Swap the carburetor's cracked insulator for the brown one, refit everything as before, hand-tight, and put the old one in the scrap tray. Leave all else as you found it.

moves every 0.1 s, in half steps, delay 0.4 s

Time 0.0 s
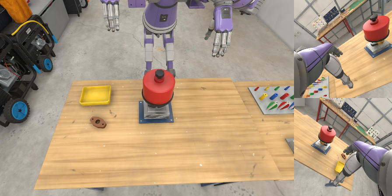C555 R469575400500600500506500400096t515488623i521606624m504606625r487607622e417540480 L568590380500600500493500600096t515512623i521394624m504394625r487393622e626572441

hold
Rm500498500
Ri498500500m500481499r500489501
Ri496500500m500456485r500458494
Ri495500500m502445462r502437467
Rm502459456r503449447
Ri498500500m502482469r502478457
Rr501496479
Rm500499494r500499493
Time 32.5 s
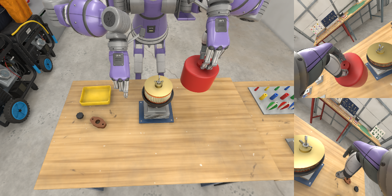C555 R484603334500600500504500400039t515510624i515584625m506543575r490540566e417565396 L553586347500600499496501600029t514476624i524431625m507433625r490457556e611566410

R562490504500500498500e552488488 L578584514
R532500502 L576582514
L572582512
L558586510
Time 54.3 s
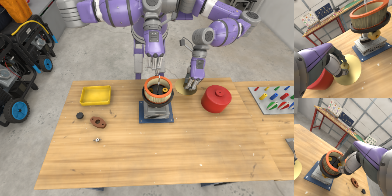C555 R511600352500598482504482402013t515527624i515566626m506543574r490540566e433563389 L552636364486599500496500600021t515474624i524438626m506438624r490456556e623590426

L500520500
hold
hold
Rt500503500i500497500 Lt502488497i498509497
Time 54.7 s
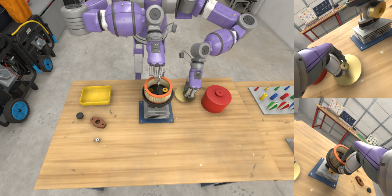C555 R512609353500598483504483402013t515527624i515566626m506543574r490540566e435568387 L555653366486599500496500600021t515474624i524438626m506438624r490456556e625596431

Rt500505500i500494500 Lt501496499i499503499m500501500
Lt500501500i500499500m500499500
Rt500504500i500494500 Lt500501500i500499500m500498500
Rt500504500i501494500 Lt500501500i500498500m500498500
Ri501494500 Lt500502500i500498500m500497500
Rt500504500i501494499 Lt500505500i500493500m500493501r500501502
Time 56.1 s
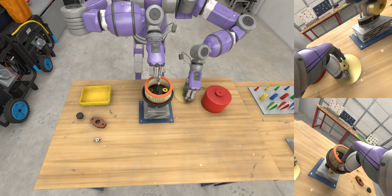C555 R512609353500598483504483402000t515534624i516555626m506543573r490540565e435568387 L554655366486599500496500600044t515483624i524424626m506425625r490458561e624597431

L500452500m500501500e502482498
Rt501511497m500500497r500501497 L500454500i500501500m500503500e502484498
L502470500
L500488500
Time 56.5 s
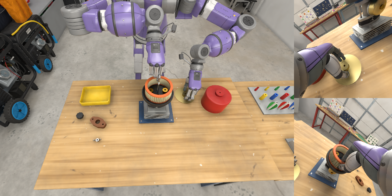C555 R512610353500599483504483402000t515535624i517555626m506544569r490540561e435568387 L555654366486599500496500600046t515483624i524423626m506421626r490459566e625596431

Ri501488496m500501497r500501498 L500498500
hold
Li500499500
Lt500503501i499495501m500505498
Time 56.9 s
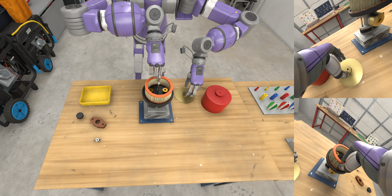C555 R512610353500599483504483402000t515535624i517555626m507544566r490541558e435568387 L555645366486599500496500600045t515483624i524424626m506423626r490460566e625592431

Lt500512501i497486501m499518487
Lt500521500i495477499m499531468
Lt500524498i494477497m500527460
Lt500518498i494485497m501514467
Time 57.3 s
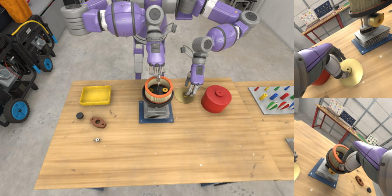C555 R512609353500599483504483402000t515535624i516555626m507545563r490542556e435568387 L555645366486599500496500600045t515483624i524424626m506423626r490460566e625592431

Lm501503483
Lm500501493
Lm500500495
R500496500 L500496498t500494501i500502501
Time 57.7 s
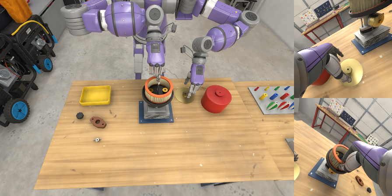C555 R512609353500599483504483402000t515535624i516555626m507545563r490542556e435568387 L555645366486599500496500600060t515503625i519401626m505454595r490460566e625592431

R500474500 L494476492t500488501i500508501
R500446500 L484454484t500484501i500511501
R500416500e504452508 L468434468500500502500t500487500i500512500
R500400500e508444510 L454426454t500488500i500513500
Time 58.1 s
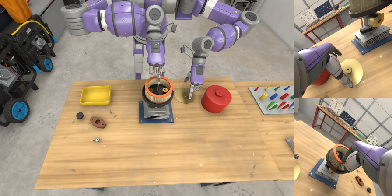C555 R512609353500599483504483402000t515535624i516555626m507545563r490542556e435568387 L555645366486599500496500600071t515512623i515395624m506457578r490460566e625592431

R500386500e508436514 L444420442500500504500t500486500i500514500
R494392500 L442422442500500504500t500485500i500514500
R468408500 L444418440500500504500t500488500i500513500
R436434498 L444418440498500504500t500491500i500512500
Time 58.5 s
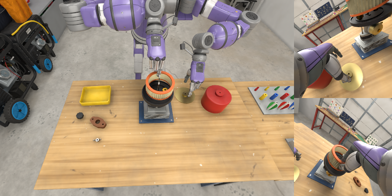C555 R512600353500599483504483402000t515535624i516555626m507545563r490542556e435563388 L551637363485599500496500600049t515496624i515407625m506457574r490460566e623591426

R408466496t503512496r500501500 L442420442498500504500t500499500i500505500
R394492494 L444430444t500498499i500504499m500499499r500500499
R394522494e406532544 L450470450500500504500t500501500i500501500m500499500r499500500
R400542494e410542548 L460516458t500497500i500503500r500500501
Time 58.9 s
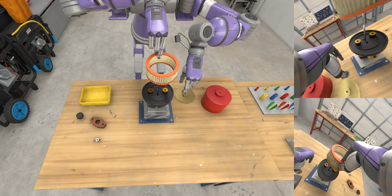C555 R511580353500599483505483402000t514535624i516555626m507545563r490542556e435552391 L541623352483599500496500600027t515481624i515422625m506457574r490460566e613586411

R422570496e426548542 L478544476r500500501e482516488
R444590498500502500500e442554534 L494544490t500499500i500501500e498516500
R464604498e458552526 L500526498t500496499i500503499r500500499
R476610498 L502512502t500499500i499500500
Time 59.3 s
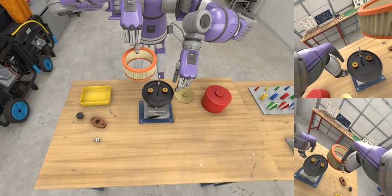C555 R490575352501598483504483402000t514536624i516555626m507545563r490543556e417556399 L528607339480598500496500600018t515476624i515430625m506456574r490460566e601581400

R482612498 Lt500499500i500501500
R484612500 Lt500496499i500504499m500500498r500500499
R484610500 Lt501491498i501509498m500500497r500500497
R482614498e480546520 Lt501490498i501509498m500500497
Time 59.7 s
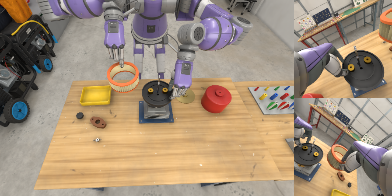C555 R477593351500598483504483402000t514536624i516555626m507545563r490543556e405566406 L526615336480598500496499600015t515474624i516432625m506456574r490460566e599584398

R480612498t504511497 Lm500500497r500500497
R482610498 Lt499507502i499494502m500500503r500500503
R488604500 Lm500500502
R492592500 Lm500500502
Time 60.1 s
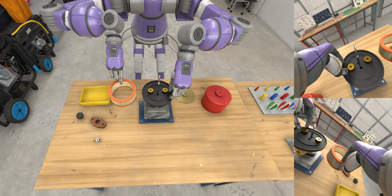C555 R473616351500598483504483402000t514536624i516555626m507545563r490543556e400578409 L526615336480598500496500600008t515470623i516436624m506456572r490460565e599585399

R496568500e500526504 Lm500500502
R498542500e504514500 Li499497501
R500520498e502508500
Re500502500
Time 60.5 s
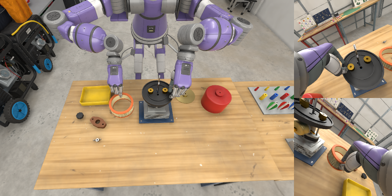C555 R470638351500599483504483402000t515536624i516555626m507545563r490543556e398588413 L526615336480598500496500600009t515470624i516436625m506456573r490460565e599585399

hold
L500502498
Rt502509497i501491497 L496502498
Rt501503499i501497499 L480502500
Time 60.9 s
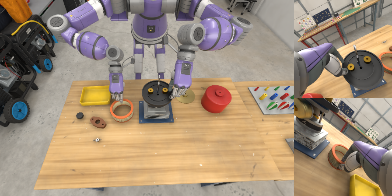C555 R469649350500598482504482402000t515535624i516554626m507545563r490543556e399592413 L526615336480598499496500600013t515473624i515434625m506457574r490460566e599584399

R500502500t500499500i500501500 L462502502500498500500
R500502500t500499500i500501500 L450502498
Rt500498500i499502500 L448502502t506500501
Rt500498500i499502500 L456502528t509498501i500501500
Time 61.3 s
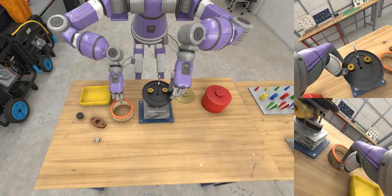C555 R469649351500598483504483402000t515535624i516555626m507545563r490543556e399592413 L525615336480598499496500600013t515473624i515434625m506457574r490460566e599584398

Rt500494500i499507499m500500502r500499502 L472502552t516494502e508502504
Rt500493500i499510499r500499505 L510502542t513493500e530498516
R502496500t500495500m500499507r500499505 L540500518t505499500
R502486500t500498500i500504500m500499504r500499506 L550500504500500502500t501501500
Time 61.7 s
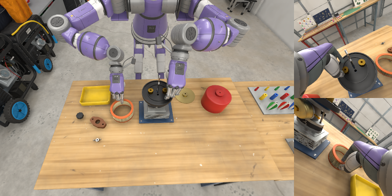C555 R470649351500598483504483402002t515534624i516557626m507545563r490543556e399592413 L519615336480598499495500600017t498477623i515433626m506456575r490460566e593584395

R500474500m500498505r500499505 L556500498t498501500
R502462502m500499504r500499504 L542500476t498501500i499509498
R500462502 L520500450i499509498
R502478500 L498498454i497506498
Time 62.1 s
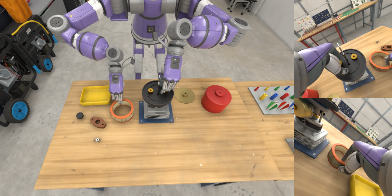C555 R469649351501598483504483402013t515527624i515565625m507544566r490542560e399592413 L517615344479598499496500600013t518471625i516431627m506456575r490460566e596585397

R502492498m500501502r500500501 L466498480i500501500
L450498494i500498501e462490476
L448500500t506498500
Rm499501501 L458502526t510495500i500499500
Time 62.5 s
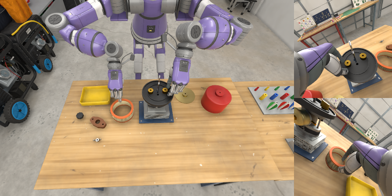C555 R469642351501598482504482402013t515527624i515567625m507542572r490541565e398589413 L525615339479598499496500600012t515473625i515434625m506456575r490460566e600585399

L480500548t512489500
L516500542t505495500
L540498520t502499500
L548500504t500501500
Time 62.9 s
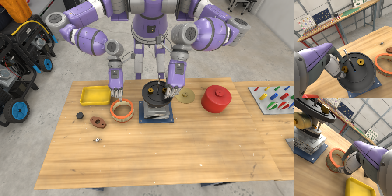C555 R470641351500598483504483402013t515527624i515566625m507543573r490541566e398589413 L520615336479598499496500600019t502479624i515434626m506456575r490460566e593584395

L554502498t499501500
L538502476i499509498
L514500450i499507499
L482500456i500501500e474492482
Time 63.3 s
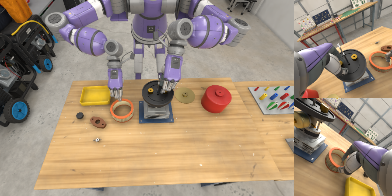C555 R469641351501598483504483402013t515527624i515566625m506544574r490541566e398589413 L517615344479598499496501600012t516471624i516433626m506456575r490460566e596585397

L462500482
L452498496
L448500502
L458502526t510495500
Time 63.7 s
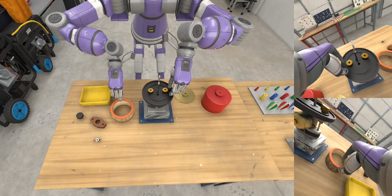C555 R469641351500598483504483402013t515527624i515566625m506544574r490541566e398589413 L526615339479598499496500600012t515473624i515434625m506456575r490460566e600585399

L476502550t513489500
L514502544t507494499
L540500520t502499500
L548500504t500501500e538496524
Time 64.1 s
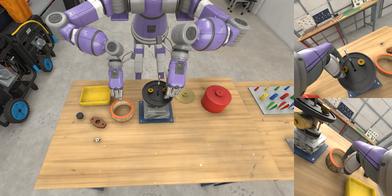C555 R470641351500598483504483402013t515527624i515566625m506544574r490541566e398589413 L519615337479598499496500600021t503481624i515434625m506456575r490460566e593584395

L554502498t498502500e536496524
L540502476i499509498e516496510
L516500450i500508498e490494492
L482498456i500502500e474496482
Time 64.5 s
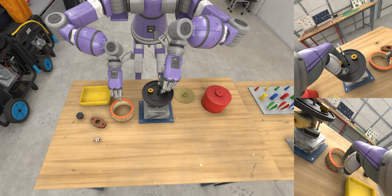C555 R469641351501598483504483402013t515527624i515566625m506544574r490541566e398589413 L518615344478598499496501600013t517471624i517431626m506456575r490460566e596585397

L462500482i500499500
L452500496
L448502502t507499501i500499500
L458502528t512496501
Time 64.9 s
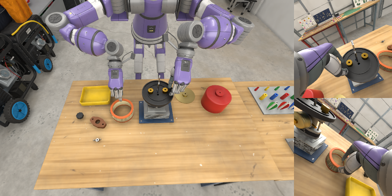C555 R469641351500598483504483402013t515527624i515566625m506544574r490541566e398589413 L526615339479598499496500600012t515473624i515435625m506456575r490460566e600584399

L476502550t515489501
L514502542t505494500
L540500518t500499500
L550500504e538498524
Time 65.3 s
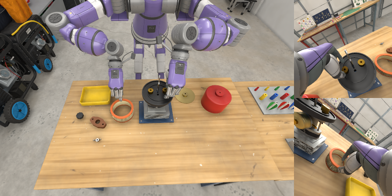C555 R470641351500598482504482402013t515527624i515566625m506544574r490541566e398589413 L519615337479598499496500600021t503481624i515434625m506456575r490460566e593584395

L554502498e536496524
L540502476t499501500i499509499e518494512
L514498452i499507499
L482498456i500502500
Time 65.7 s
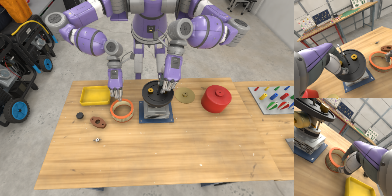C555 R469641351501598483504483402013t515527624i515566625m506544574r490541566e398589413 L518615344478598499496501600013t517471625i517430626m506456575r490460566e596585397

L460500480i500499500
L452500496i500499500
L448500502t507498500
L458502528t510494500
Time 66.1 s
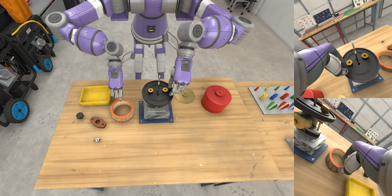C555 R469641351500598482504482402013t515527624i515566625m506544574r490541566e398589413 L526615339479598499496500600012t515473625i515434625m506456575r490460566e600584399

L478502550t513488499
L516502544t506494499
L540500518t502500500e536494520
L548500504t499502501
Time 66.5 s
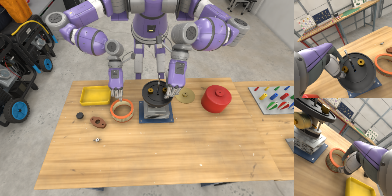C555 R470641351500598483504483402013t515527624i515566625m506544574r490541566e398589413 L519614337479598500496500600021t504482624i515434625m506456575r490460566e593584395

L554502498
L540502478i499509499
L514500450i500507499
L482498456i500502500
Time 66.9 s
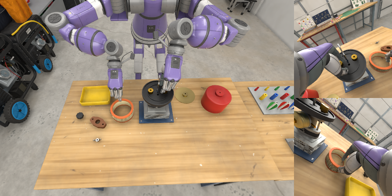C555 R469641351501598483504483402013t515527624i515566625m506544574r490541566e398589413 L518615344478598499496501600013t517471624i516430626m506456575r490460566e596585397

L460500480i500499500
L452498496
L448500502t507498500
L458502526e482496490
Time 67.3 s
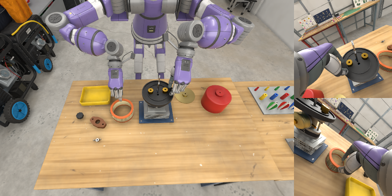C555 R469641351500598482504482402013t515527624i515566625m506544574r490541566e398589413 L526615339479598499496500600013t515473625i515434625m506456575r490460566e600585399

L478502550t515489500e506496504
L514500544t505494499
L540500520t500499500
L550502504
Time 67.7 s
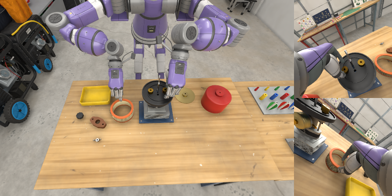C555 R470641351500598482504482402013t515527624i515566625m506544574r490541566e398589413 L519614337479598500496500600021t503481624i515434625m506456575r490460566e593585395

L554502498i499504499
L538502478t499501500i499509499
L516498450i500506499
L502500454i500501500
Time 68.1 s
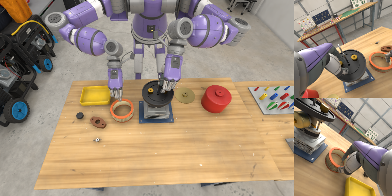C555 R469641351501598483504483402013t515527624i515566625m506544574r490541566e398589413 L518614344478598498496501600013t517471624i516430626m506456575r490460566e596584397

hold
hold
hold
L480500502
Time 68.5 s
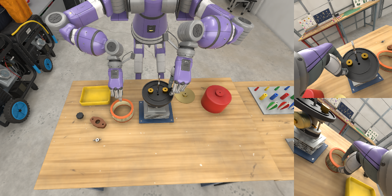C555 R469641351500598483504483402013t515527624i515566625m506544574r490541566e398589413 L526615339479598499496500600012t515473624i515434625m506456575r490460566e600585399

L460500502e472494482
L448498500e462490476
L446500502t506500501
L458502528t510497501
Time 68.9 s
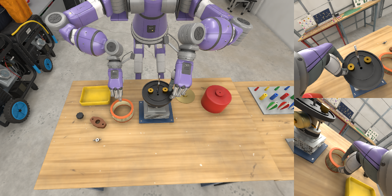C555 R469641351500598483504483402013t515527624i515566625m506544574r490541566e398589413 L526614336479598499496500600013t515473624i515434625m506456575r490460566e599585399

L478502550498500500500t513490500
L514500542t506495500
L540498518t502499500
L550500504t500501500
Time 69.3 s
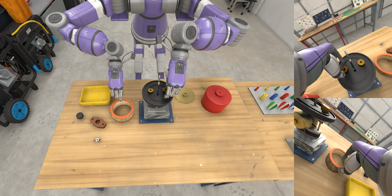C555 R470641351500598483504483402013t515527624i515566625m506544574r490541566e398589413 L519614337479598499496500600021t503481624i515434625m506456575r490460566e593584395

L556502498
L540502476i499509498
L514498450i500507499e492492494
L482500456i500502500
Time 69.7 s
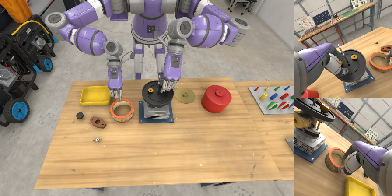C555 R469641351501598483504483402013t515527624i515566625m506544574r490541566e398589413 L517614344479598498497501600013t516472625i516431626m506456575r490460566e596585397

L462500480i500500501
L452502496i500499500
L448502502
L458502526t510495501
